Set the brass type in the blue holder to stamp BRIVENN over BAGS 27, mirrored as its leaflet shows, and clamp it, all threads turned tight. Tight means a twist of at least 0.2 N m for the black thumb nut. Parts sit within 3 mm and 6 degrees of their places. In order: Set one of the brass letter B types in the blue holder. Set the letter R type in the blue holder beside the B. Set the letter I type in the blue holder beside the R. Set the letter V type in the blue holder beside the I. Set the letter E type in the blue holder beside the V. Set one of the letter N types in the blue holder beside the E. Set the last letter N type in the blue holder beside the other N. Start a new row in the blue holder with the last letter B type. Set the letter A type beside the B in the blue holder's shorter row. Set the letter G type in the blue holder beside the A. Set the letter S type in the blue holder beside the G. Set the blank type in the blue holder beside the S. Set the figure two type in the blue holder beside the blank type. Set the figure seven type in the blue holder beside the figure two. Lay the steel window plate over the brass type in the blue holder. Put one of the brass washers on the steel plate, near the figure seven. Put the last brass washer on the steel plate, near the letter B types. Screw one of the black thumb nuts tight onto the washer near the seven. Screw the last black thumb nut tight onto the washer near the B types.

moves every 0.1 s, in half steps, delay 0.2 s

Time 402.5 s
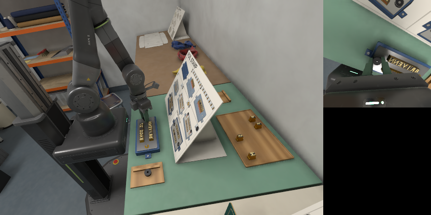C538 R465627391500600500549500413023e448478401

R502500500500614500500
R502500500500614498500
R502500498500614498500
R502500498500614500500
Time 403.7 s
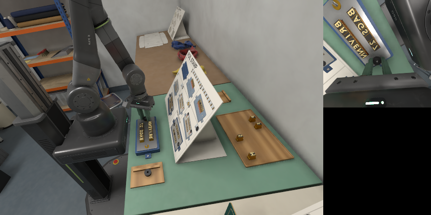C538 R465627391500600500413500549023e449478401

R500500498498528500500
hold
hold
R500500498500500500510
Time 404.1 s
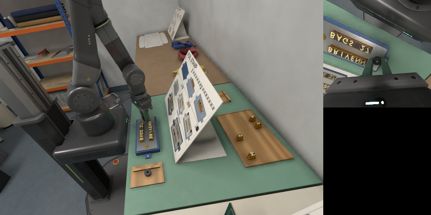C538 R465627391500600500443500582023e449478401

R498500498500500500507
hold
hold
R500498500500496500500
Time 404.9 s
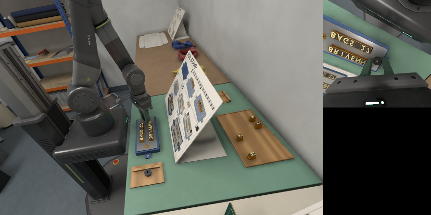C538 R465627391500600500438500579030e448478401

R498500500500390500500
R498500500500386500500
R500498500500386500500
R500498498500386500500
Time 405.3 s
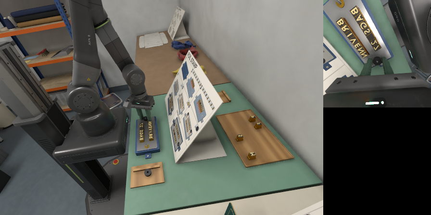C538 R465627391500600500401500514030e449478401

R500500498500386500500
R500500500500386502500
R498500500500386502500
R498500500500386500500
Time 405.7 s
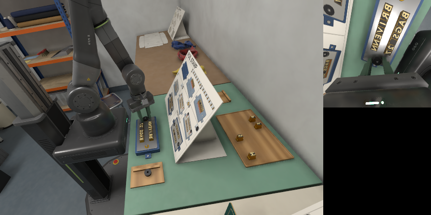C538 R465627391500600500419500442030e448478401

R500500500500386500500
R500500500500386500500
R500500498500386500500
R500500498500386500500
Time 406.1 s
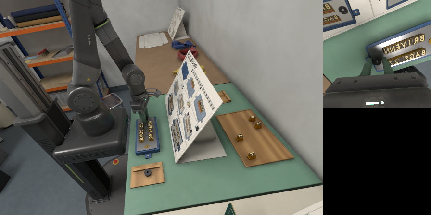C538 R465627391500600500492500400030e448478401

R500498500500386500500
R498498500500386500500
R498500500500386500500
R500500500500386500500
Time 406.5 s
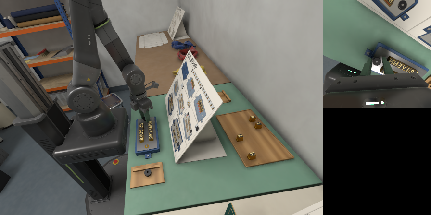C538 R465627391500600500570500429030e448478401

R500500500500386500500
R500500500500386500500
R500500500500386500500
R500498500500386500500
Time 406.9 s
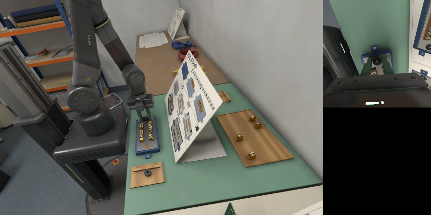C538 R465627391500600500600500507030e449478401

R500498498500388500500
R500500498500394500500
R498500500500418500500
R498500500500444500470
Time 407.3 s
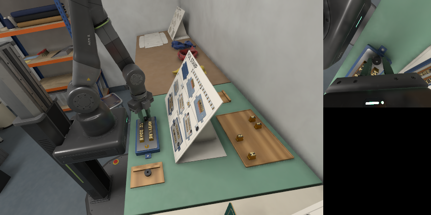C538 R465627391500600500551500586030e449478401

R500500500500472498500
R500500500
R498500500500500500500
hold
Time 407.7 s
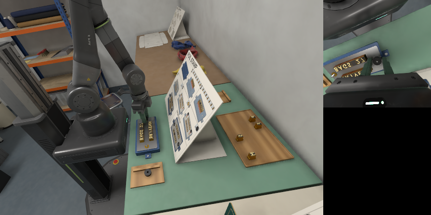C538 R465627391500600500518500598030e449478401

hold
R500500500500504500500
R500500500500518500500
R500500500500540500500
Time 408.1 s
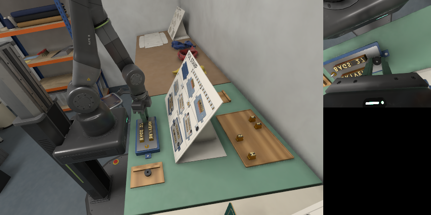C538 R465627391500600500519500598023e449478401

R500500500500570500500
R500500500500596500500
R500500500500610500500
R500500500500614500500
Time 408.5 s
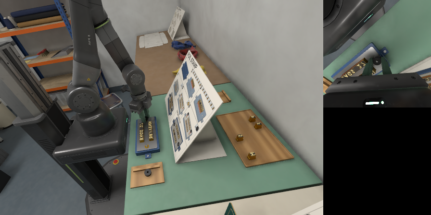C538 R465627391500600500556500583023e449478401

R500500500500614500500
R500500500500614498500
R500500500500614498500
R500500500500614500500
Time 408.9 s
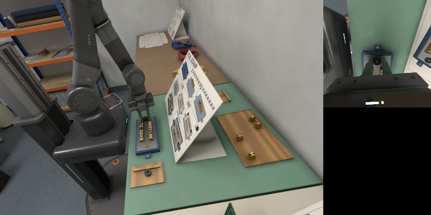C538 R465627391500600500600500502023e449478401

R500500500500614500500
R500500500500614498500
R500500500500614498500
R502500500500614498500
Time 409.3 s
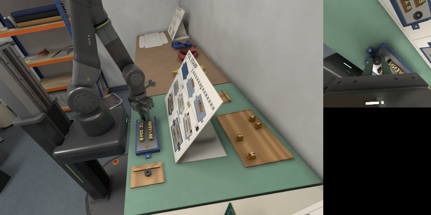C538 R465627391500600500574500433023e449478401

R502500500500614500500
R502500500500614498500
R502500500500614498500
R502500500500614500500
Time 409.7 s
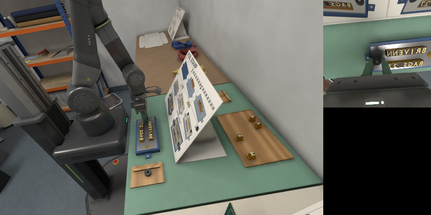C538 R465627391499600500497500400023e449478401

R502500498500614500500
R502500498500614500500
R500500498500614498500
R500500498498614498500
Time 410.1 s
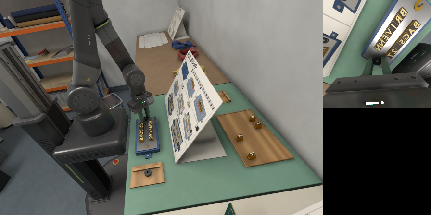C538 R465627391499600500422500438023e449478401

R500500498498614500500
R500500498500614500500
R500500498500612500500
R500500498500606500500
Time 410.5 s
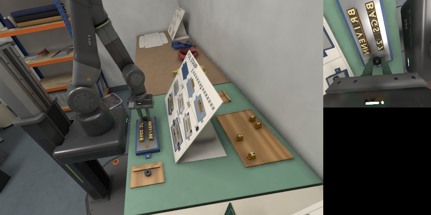C538 R465627391500600500404500530023e449478401

R500500498500584500500
R500500498500556500500
R500500498500528500500
hold
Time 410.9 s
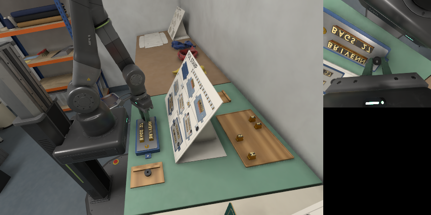C538 R465627391500600500437500578023e449478401

hold
R500500498500498500510
R500500498500498500507
hold
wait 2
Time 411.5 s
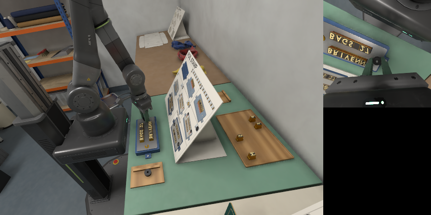C538 R465627391500600500444500583023e449478401

hold
R498498500500496500500
R498498500500480500500
R500500500500460500500
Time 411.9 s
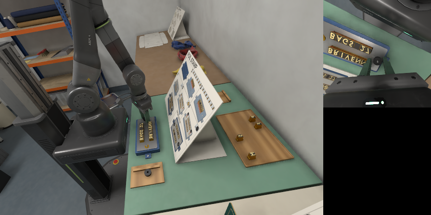C538 R465627390500600500443500582030e449478401

R500500500500428500500
R500500500500400500500
R498500500500388500500
R498500500500386500500
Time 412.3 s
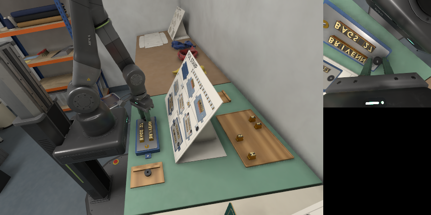C538 R465627391500600500420500560030e449478401

R500500500500384500500
R500500500500384500500
R500498500500384500500
R498498498500384500500
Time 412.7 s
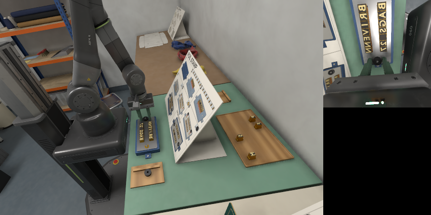C538 R465627391500600500402500479030e449478401

R498500498500384500500
R500500500500384500500
R500500500500384502500
R500500500500384502500
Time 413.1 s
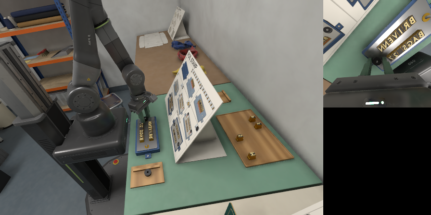C538 R465627391500600500454500411030e449478401

R500500500500386500500
R498500500500386500500
R498498500500384500500
R500498500500384500500
